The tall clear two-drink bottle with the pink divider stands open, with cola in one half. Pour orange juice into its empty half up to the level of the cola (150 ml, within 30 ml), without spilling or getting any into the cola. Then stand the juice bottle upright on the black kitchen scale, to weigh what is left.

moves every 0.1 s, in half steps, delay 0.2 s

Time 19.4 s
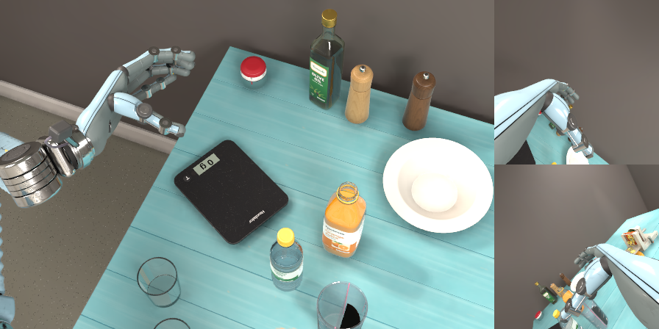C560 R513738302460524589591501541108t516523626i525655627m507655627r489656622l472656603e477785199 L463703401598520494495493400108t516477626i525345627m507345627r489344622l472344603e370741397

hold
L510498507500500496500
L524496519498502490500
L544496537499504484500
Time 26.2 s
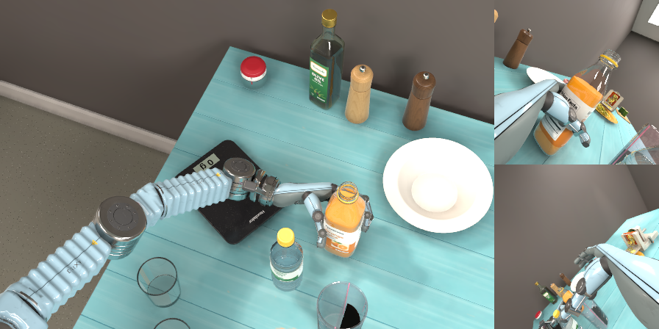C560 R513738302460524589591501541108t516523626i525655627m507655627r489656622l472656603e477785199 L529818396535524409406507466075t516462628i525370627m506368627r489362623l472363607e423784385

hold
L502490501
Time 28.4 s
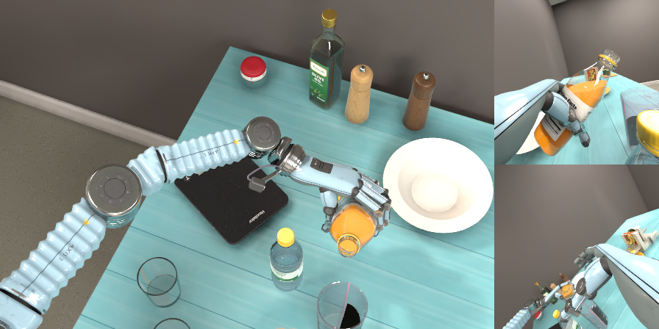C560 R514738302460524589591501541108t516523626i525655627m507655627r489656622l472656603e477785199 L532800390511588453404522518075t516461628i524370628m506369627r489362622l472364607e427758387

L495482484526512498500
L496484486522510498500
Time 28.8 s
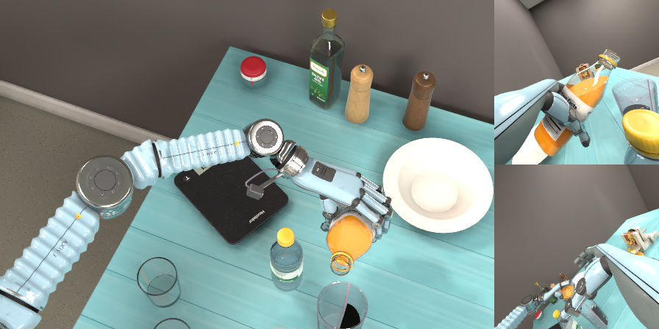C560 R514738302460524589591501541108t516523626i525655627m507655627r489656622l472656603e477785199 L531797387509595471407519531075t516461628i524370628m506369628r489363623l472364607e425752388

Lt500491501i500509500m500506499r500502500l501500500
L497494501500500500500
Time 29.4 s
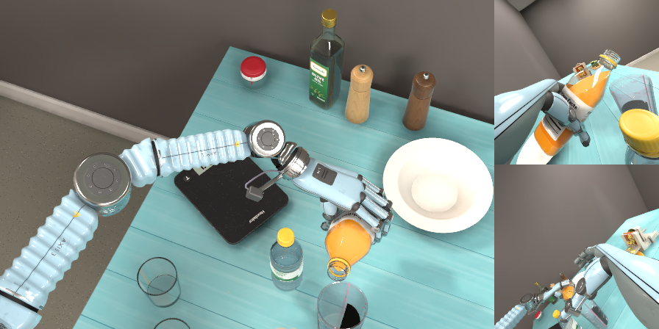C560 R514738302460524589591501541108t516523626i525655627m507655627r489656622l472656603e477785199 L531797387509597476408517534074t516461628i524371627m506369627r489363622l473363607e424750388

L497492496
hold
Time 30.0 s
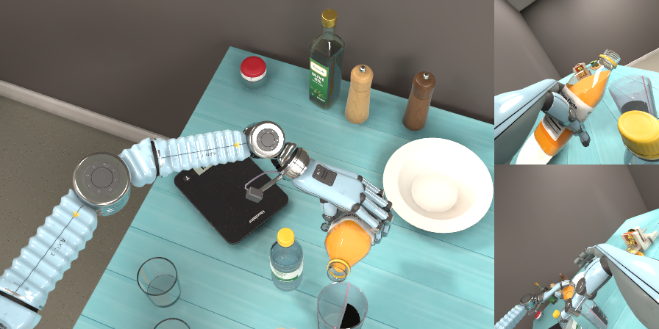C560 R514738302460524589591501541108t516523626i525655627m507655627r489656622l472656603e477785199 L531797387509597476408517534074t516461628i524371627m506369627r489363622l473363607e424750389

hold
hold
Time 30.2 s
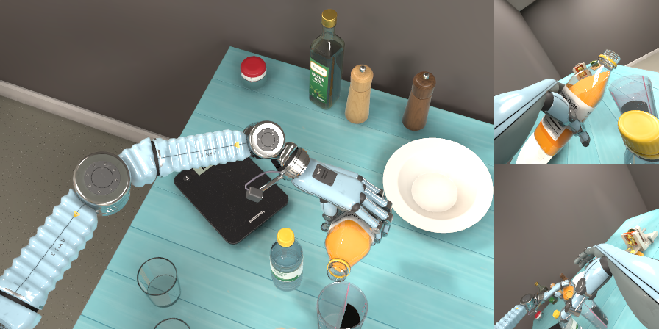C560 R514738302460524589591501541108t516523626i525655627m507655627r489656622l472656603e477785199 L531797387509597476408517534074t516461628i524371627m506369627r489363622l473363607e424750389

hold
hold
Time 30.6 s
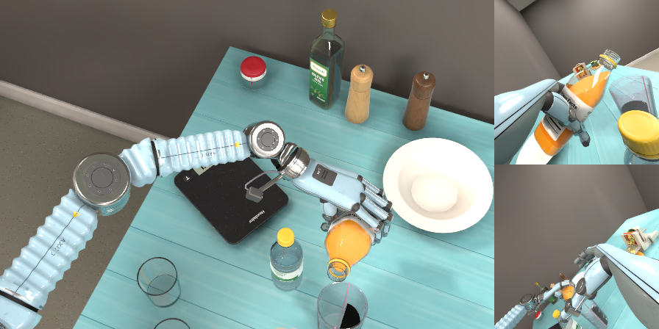C560 R514738302460524589591501541108t516523626i525655627m507655627r489656622l472656603e477785199 L531797387509597476408517534074t516461628i524371627m506369627r489363622l473363607e424750389

hold
hold
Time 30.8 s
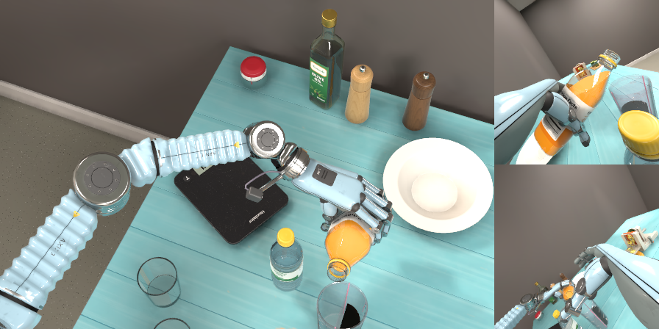C560 R514738302460524589591501541108t516523626i525655627m507655627r489656622l472656603e477785199 L531797387509597476408517534074t516461628i524371627m506369627r489363622l473363607e424750389

L498494499504500497500
L498498499508500497500
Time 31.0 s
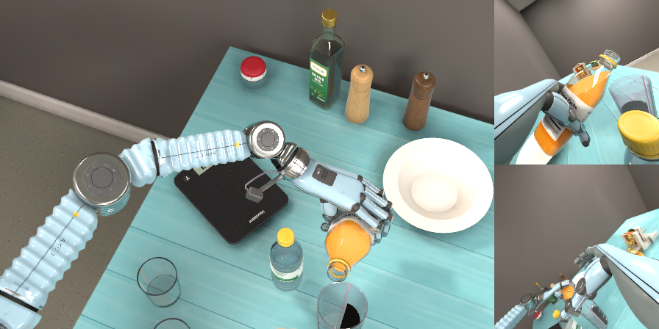C560 R514738302460524589591501541108t516523626i525655627m507655627r489656622l472656603e477785199 L531797387509597476408517534074t516461628i524371627m506369627r489363622l473363607e424750389

L497504501511500497500
L497508501512500495500
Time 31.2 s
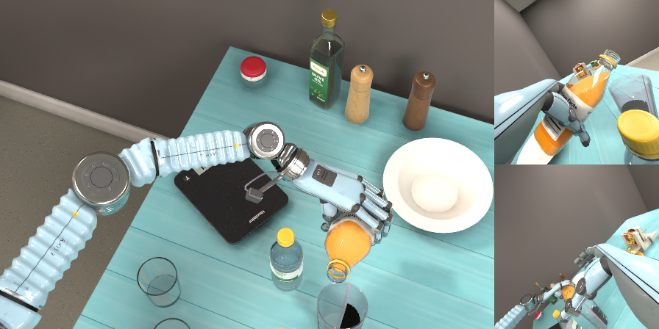C560 R514738302460524589591501541108t516523626i525655627m507655627r489656622l472656603e477785199 L531797387510597478408517534074t516461628i524371627m506369627r489363622l473363607e424750389

L498504504514500494500
L498494504514500494500
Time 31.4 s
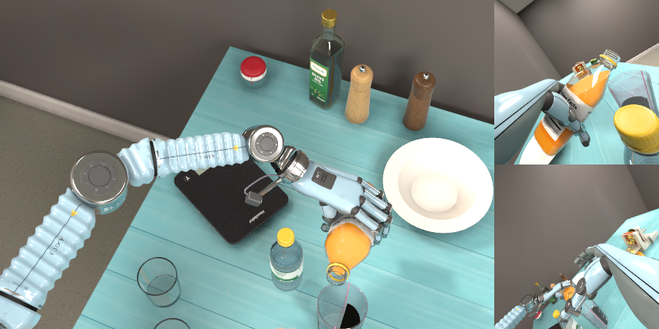C560 R514738302460524589591501541108t516523626i525655627m507655627r489656622l472656603e477785199 L531798387511598482408517535074t516461628i524371627m506369627r489363622l473363607e423749389

L500484500512500495500
L500484500511500497500
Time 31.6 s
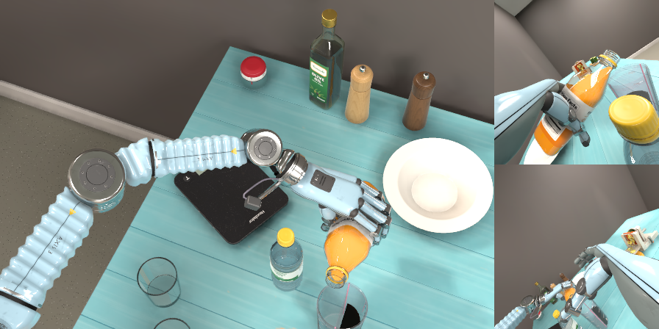C560 R514738302460524589591501541108t516523626i525655627m507655627r489656622l472656603e477785199 L531800388513598487408517536074t516461628i524371627m506369627r489363622l473363607e422749390

L499484502509500496500
L497488501509500496500
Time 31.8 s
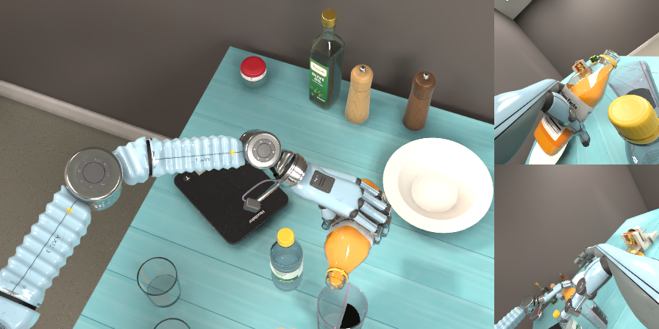C560 R514738302460524589591501541108t516523626i525655627m507655627r489656622l472656603e477785199 L531799388514599491408517537074t516461628i524371627m506369627r489363622l473363607e421748390

L497490501
L498490499503500499500
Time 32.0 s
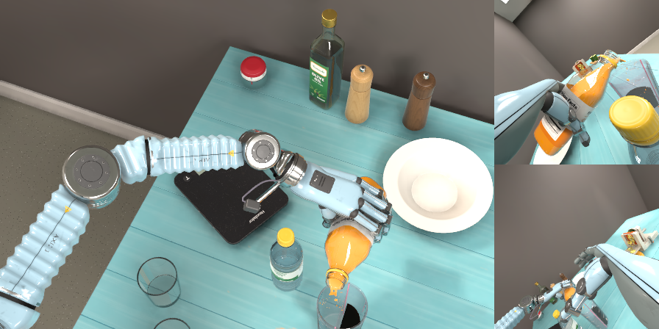C560 R514738302460524589591501541108t516523626i525655627m507655627r489656622l472656603e477785199 L531798389516599495409517537074t516461628i524371627m506369627r489363622l473363607e420747390

L500490500504500497500
L498490499504500497500
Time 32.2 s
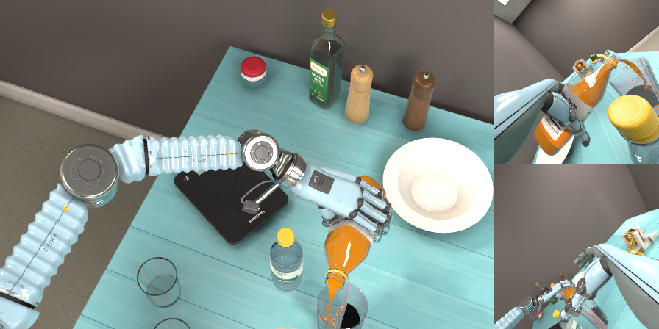C560 R514738302460524589591501541108t516523626i525655627m507655627r489656622l472656603e477785199 L531798389516599496409517537074t516461628i524371627m506369627r489363622l473363607e420746390

L496490498503500499500
L498490499503500499500
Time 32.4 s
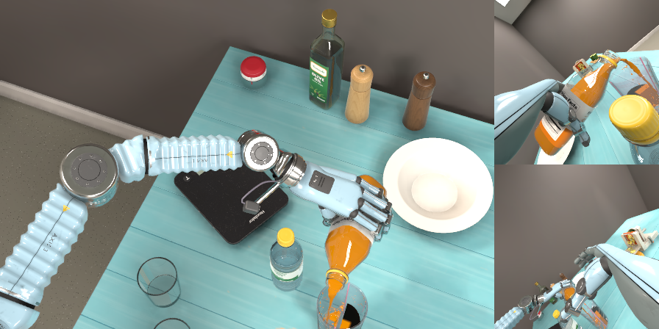C560 R514738302460524589591501541108t516523626i525655627m507655627r489656622l472656603e477785199 L531797389517598498409517538074t516461628i524371627m506369627r489363622l473363607e419746391

hold
hold
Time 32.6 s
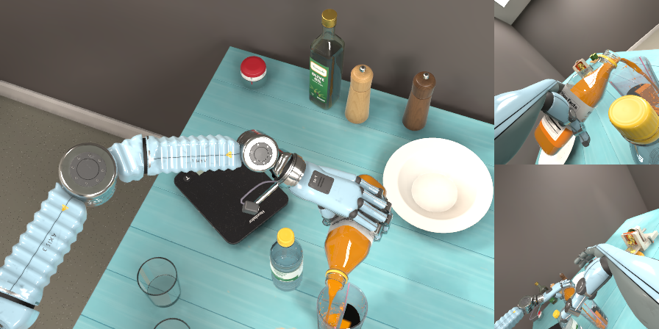C560 R514738302460524589591501541108t516523626i525655627m507655627r489656622l472656603e477785199 L531797389517599498409516538074t516461628i524371627m506369627r489363622l473363607e419745391

L498492499503500499500
hold
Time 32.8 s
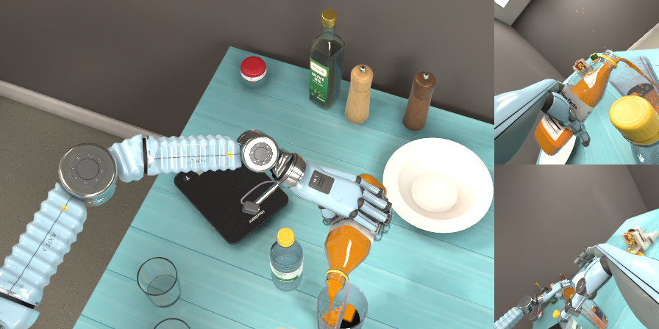C560 R514738302460524589591501541108t516523626i525655627m507655627r489656622l472656603e477785199 L531797389517598499409516538074t516461628i525371627m506369627r489363622l473363607e419745391

hold
hold
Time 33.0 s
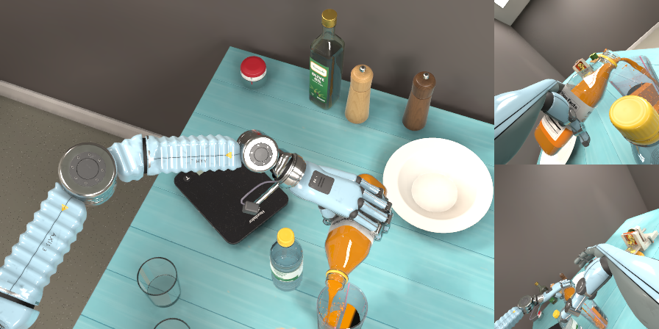C560 R514738302460524589591501541108t516523626i525655627m507655627r489656622l472656603e477785199 L532797389518598500409516538074t516461628i525371627m506369627r489363622l473363607e419745391

hold
L496492498503500499500
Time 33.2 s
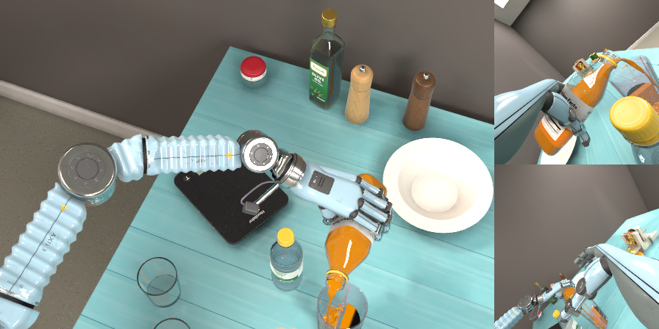C560 R514738302460524589591501541108t516523626i525655627m507655627r489656622l472656603e477785199 L531797389518598500409516538074t516461628i525371627m506369627r489363622l473363607e419745391

hold
L498492499
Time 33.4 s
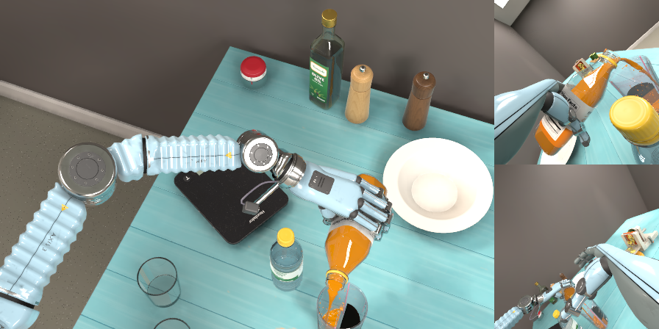C560 R514738302460524589591501541108t516523626i525655627m507655627r489656622l472656603e477785199 L531797389518598500409516538074t516461628i525371627m506369627r489363622l473363607e419745391

hold
L499494497501500498500
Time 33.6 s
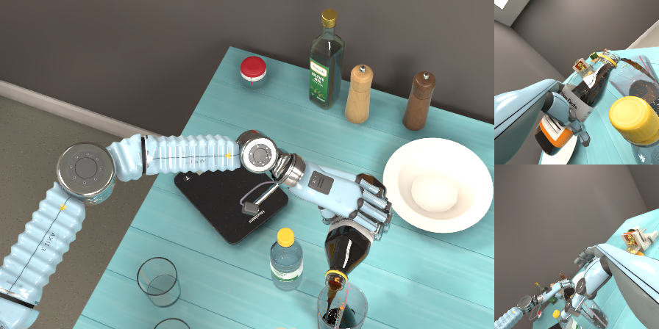C560 R514738302460524589591501541108t516523626i525655627m507655627r489656622l472656603e477785199 L531796389518598501409516538074t516461628i525371627m506369627r489363622l473363607e419744391

hold
L498492499503500499500
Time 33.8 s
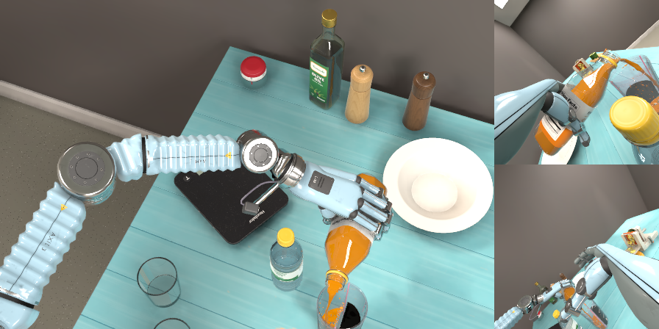C560 R514738302460524589591501541108t516523626i525655627m507655627r489656622l472656603e477785199 L531796389518598501409516538074t516461628i525371627m506369627r489363622l473363607e419744391

L498492499
hold
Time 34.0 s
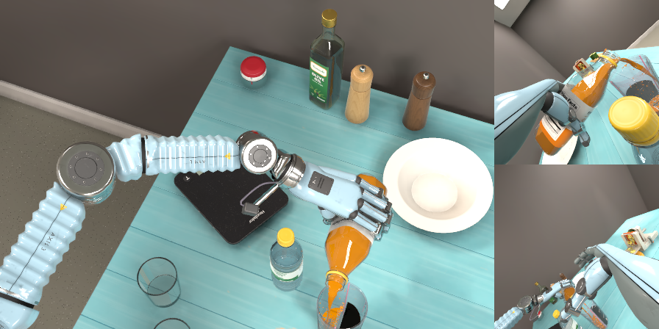C560 R514738302460524589591501541108t516523626i525655627m507655627r489656622l472656603e477785199 L531796389518598502409516538074t516461628i525371627m506369627r489363622l473363607e419744391

hold
L498492499501500498500
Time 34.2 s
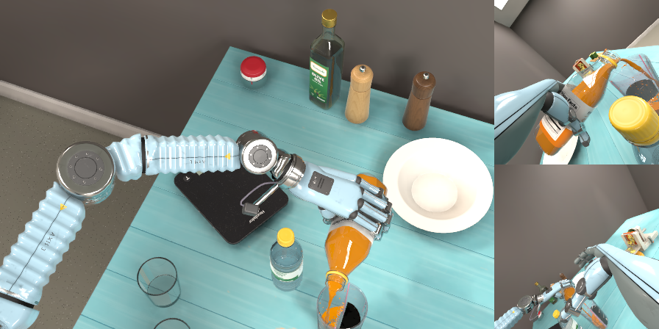C560 R514738302460524589591501541108t516523626i525655627m507655627r489656622l472656603e477785199 L531796389518598502409516538074t516461628i525371627m506369627r489363622l473363607e419744391

hold
L498492499
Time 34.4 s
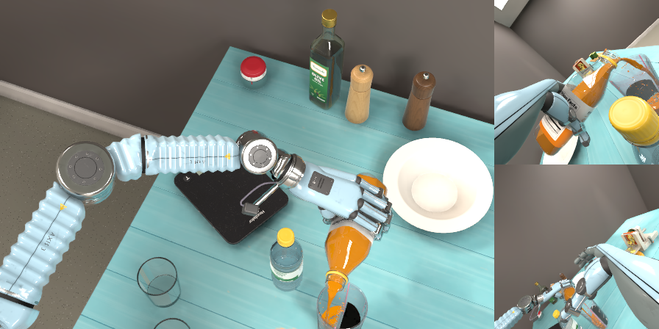C560 R514738302460524589591501541108t516523626i525655627m507655627r489656622l472656603e477785199 L531796389518598502409516538074t516461628i525371627m506369627r489363622l473363607e419744391

L498492499503500499500
hold
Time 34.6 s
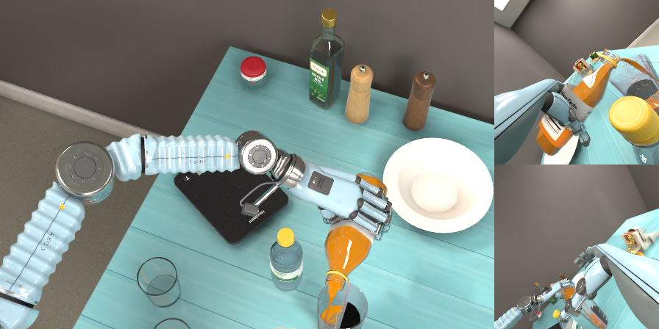C560 R514738302460524589591501541108t516523626i525655627m507655627r489656622l472656603e477785199 L532796389519598503409516538074t516461628i525371627m506369627r489363622l473363607e418744391

hold
hold
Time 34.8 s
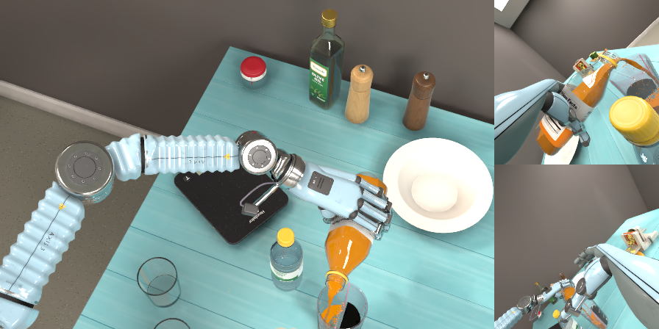C560 R514738302460524589591501541108t516523626i525655627m507655627r489656622l472656603e477785199 L532796389519598504409516539074t516461628i525371627m506369627r489363622l473363607e418744391

hold
hold
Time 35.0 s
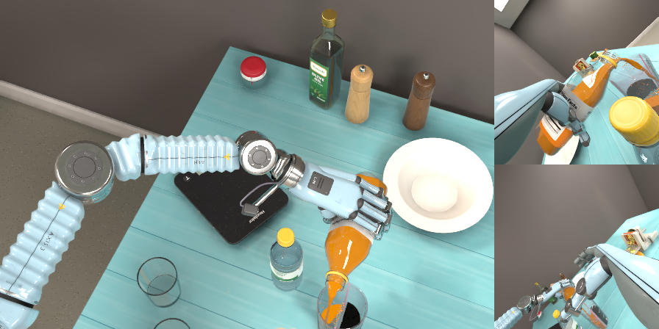C560 R514738302460524589591501541108t516523626i525655627m507655627r489656622l472656603e477785199 L532796389519598504409516539074t516461628i525371627m506369627r489363622l473363607e418744391

L498496499497500501500
L498500499492500503500
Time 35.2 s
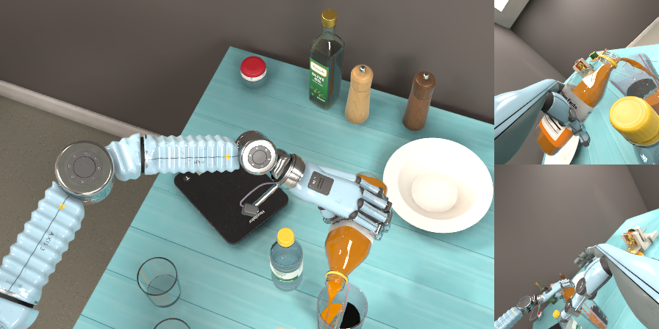C560 R514738302460524589591501541108t516523626i525655627m507655627r489656622l472656603e477785199 L532796389519598504409516539074t516461628i525371627m506369627r489363622l473363607e418744391

L497504496486500504500
L497506496485500503500
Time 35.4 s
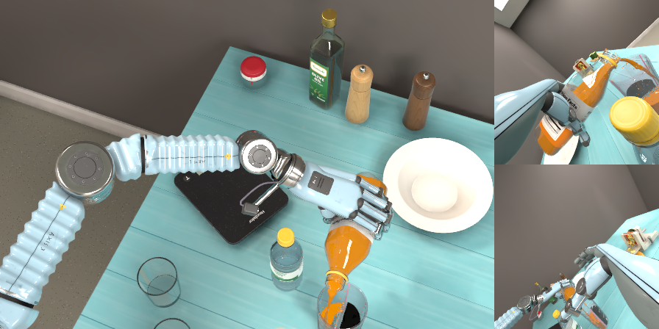C560 R514738302460524589591501541108t516523626i525655627m507655627r489656622l472656603e477785199 L531796389518598502409516538074t516461628i525371627m506369627r489363622l473363607e418744391

L498504499487500502500
L498502499491500504500
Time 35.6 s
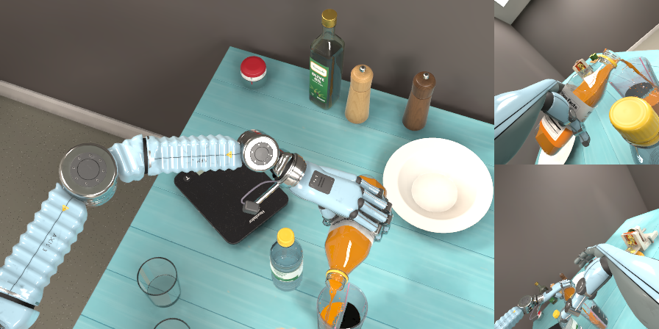C560 R514738302460524589591501541108t516523626i525655627m507655627r489656622l472656603e477785199 L531797389516599496409517537074t516461628i525371627m506369627r489363622l473363607e419745391

hold
hold
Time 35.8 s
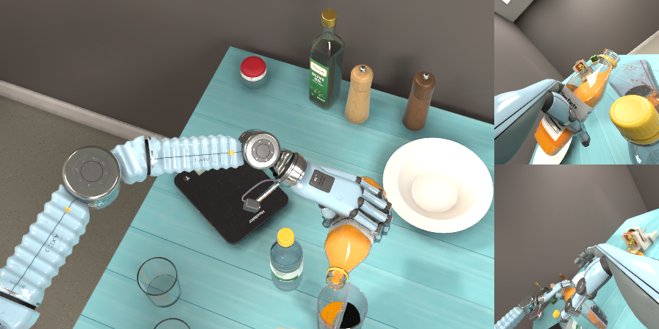C560 R514738302460524589591501541108t516523626i525655627m507655627r489656622l472656603e477785199 L531798388515599492409517537074t516461628i524371627m506369627r489363622l473363607e420747390

hold
hold
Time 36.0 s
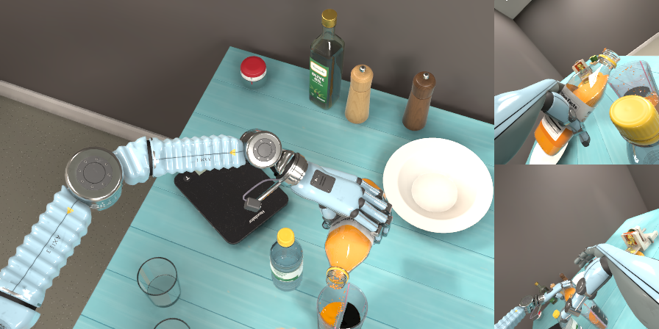C560 R514738302460524589591501541108t516523626i525655627m507655627r489656622l472656603e477785199 L531799388514599491408516537074t516461628i524371627m506369627r489363622l473363607e421748390

L498494499
hold
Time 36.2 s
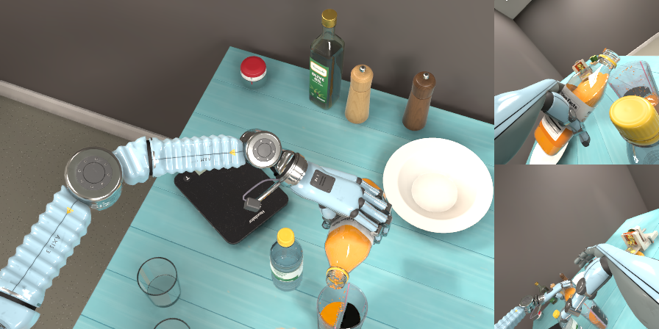C560 R514738302460524589591501541108t516523626i525655627m507655627r489656622l472656603e477785199 L531799388514599491408517537074t516461628i524371627m506369627r489363622l473363607e421748390

hold
hold
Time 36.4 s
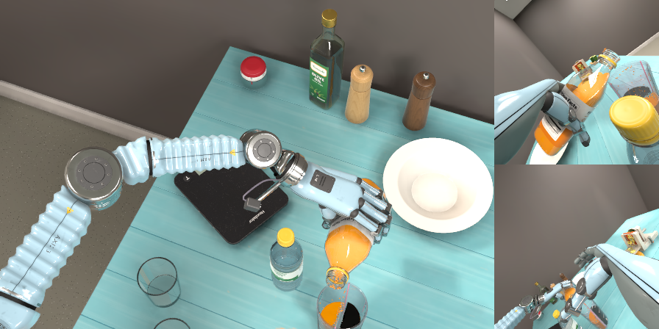C560 R514738302460524589591501541108t516523626i525655627m507655627r489656622l472656603e477785199 L531799388514599491408516536074t516461628i524371627m506369627r489363622l473363607e421748390

hold
hold
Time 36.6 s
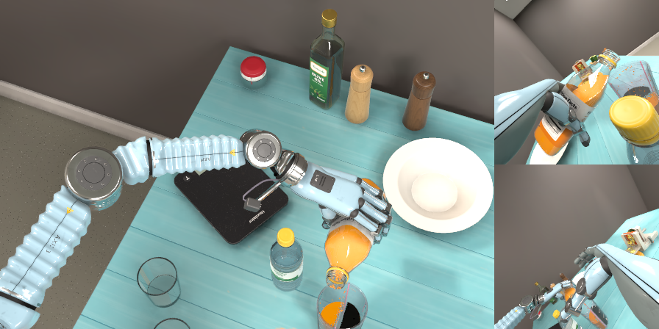C560 R514738302460524589591501541108t516523626i525655627m507655627r489656622l472656603e477785199 L531799388514599491408516536074t516461628i524371627m506369627r489363622l473363607e421748390

hold
hold
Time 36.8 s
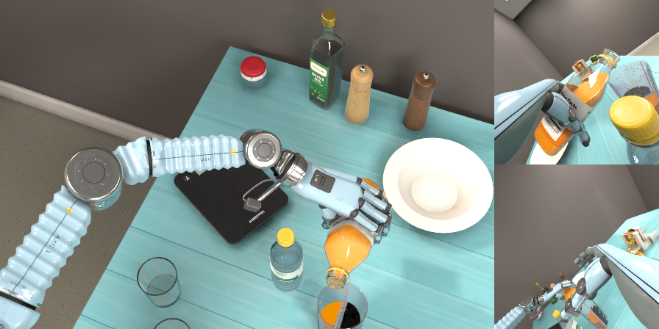C560 R514738302460524589591501541108t516523626i525655627m507655627r489656622l472656603e477785199 L531799388514599491408516536074t516461628i524371627m506369627r489363622l473363607e421748390

hold
hold
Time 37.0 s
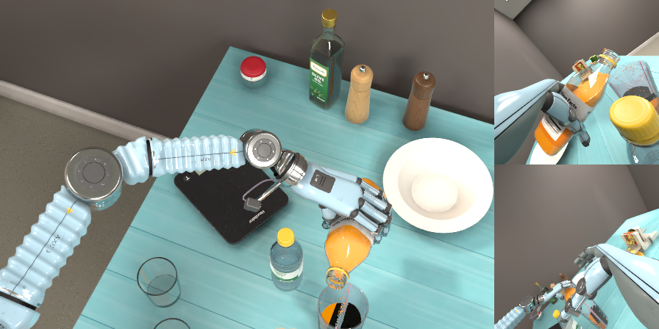C560 R514738302460524589591501541108t516523626i525655627m507655627r489656622l472656603e477785199 L531799388514599491408516536074t516461628i524371627m506369627r489363622l473363607e421748390

hold
hold
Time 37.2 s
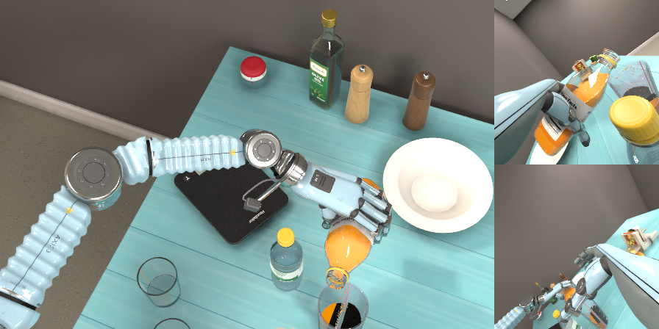C560 R514738302460524589591501541108t516523626i525655627m507655627r489656622l472656603e477785199 L531799388514599491408516536074t516461628i524371627m506369627r489363622l473363607e421748390

hold
hold
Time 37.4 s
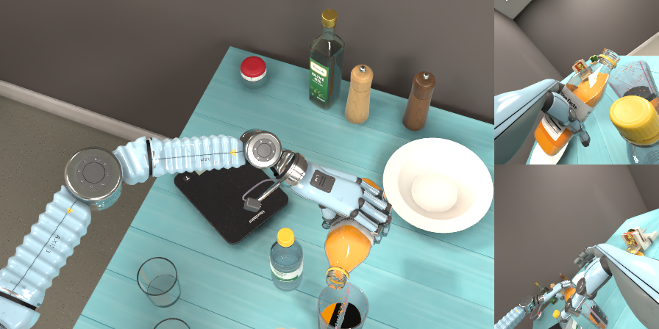C560 R514738302460524589591501541108t516523626i525655627m507655627r489656622l472656603e477785199 L531799388514599491408516536074t516461628i524371627m506369627r489363622l473363607e421748390

hold
hold
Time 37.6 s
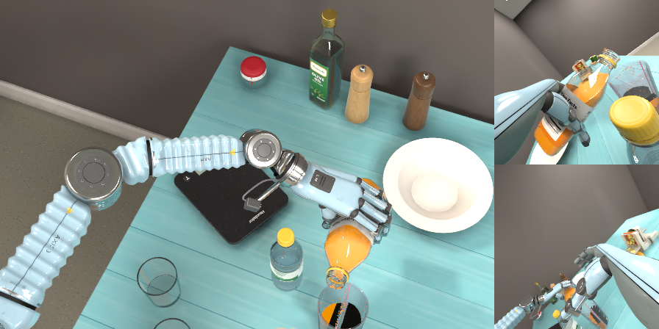C560 R514738302460524589591501541108t516523626i525655627m507655627r489656622l472656603e477785199 L531799388514599491408516536074t516461628i524371627m506369627r489363622l473363607e421748390

hold
hold
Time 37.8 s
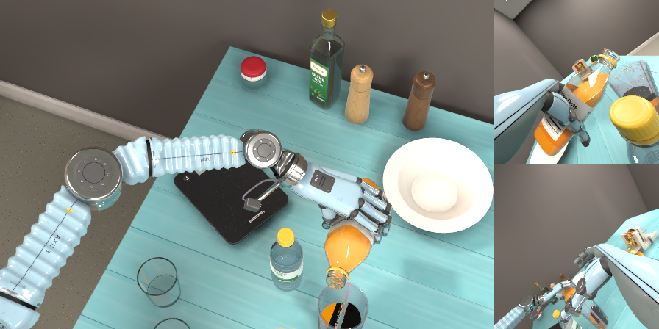C560 R514738302460524589591501541108t516523626i525655627m507655627r489656622l472656603e477785199 L531799388514599491408516536074t516461628i524371627m506369627r489363622l473363607e421748390

hold
hold
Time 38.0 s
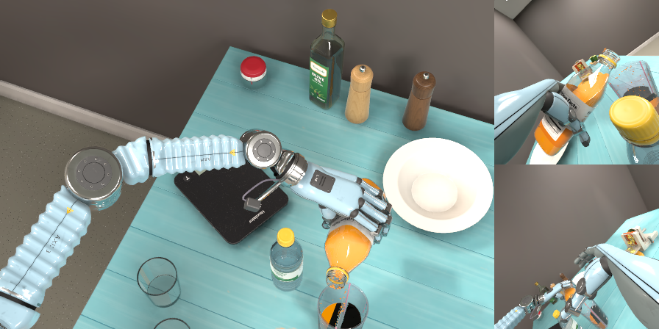C560 R514738302460524589591501541108t516523626i525655627m507655627r489656622l472656603e477785199 L531799388514599491408516536074t516461628i524371627m506369627r489363622l473363607e421748390

hold
hold
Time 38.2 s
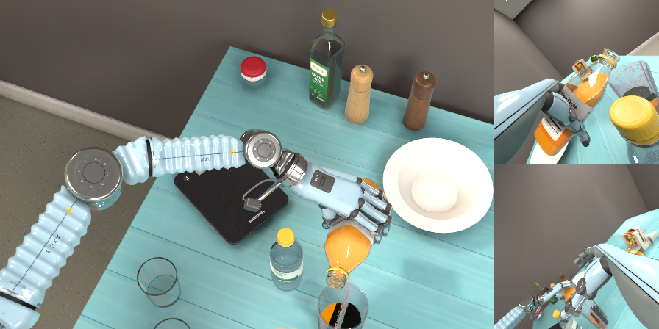C560 R514738302460524589591501541108t516523626i525655627m507655627r489656622l472656603e477785199 L531799388514599491408516536074t516461628i524371627m506369627r489363622l473363607e421748390

L497492501504500497500
L495490502508500497500
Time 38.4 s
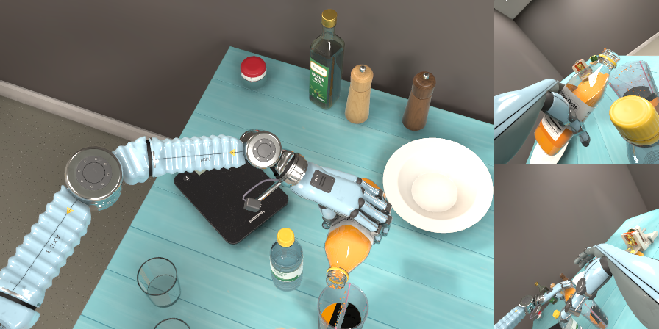C560 R514738302460524589591501541108t516523626i525655627m507655627r489656622l472656603e477785199 L531799388514599491408516536074t516461628i524371627m506369627r489363622l473363607e421748390

L495488502511498497500
L495488502509498496500
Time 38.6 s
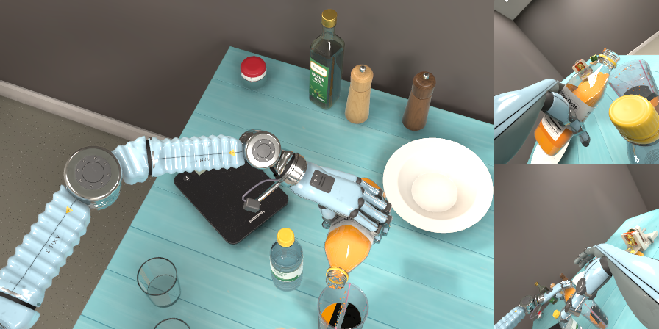C560 R514738302460524589591501541108t516523626i525655627m507655627r489656622l472656603e477785199 L531798388515599492409517537074t516461628i524371627m506369627r489363622l473363607e421747390

L495488502509498496500
L495488502509498496500
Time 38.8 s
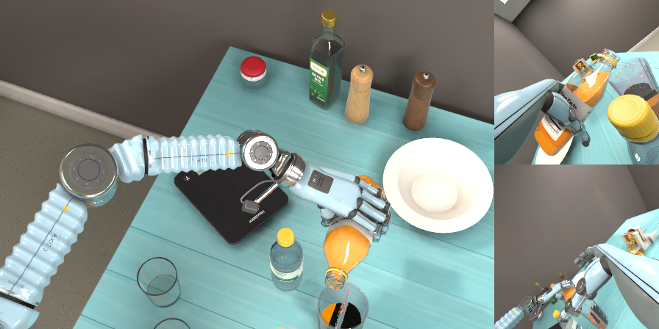C560 R514738302460524589591501541108t516523626i525655627m507655627r489656622l472656603e477785199 L531798389516599496408516537074t516461628i525371627m506369627r489363622l473363607e419746391

L496490500
L497492501505500498500
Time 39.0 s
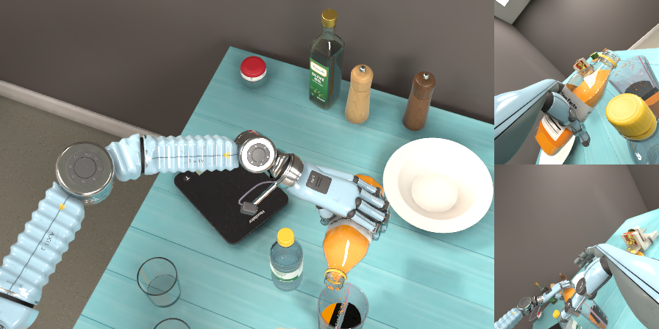C560 R514738302460524589591501541108t516523626i525655627m507655627r489656622l472656603e477785199 L530797389518598500408517536074t516461628i525371627m506369627r489363622l473363607e418745391

hold
L498492499503500499500
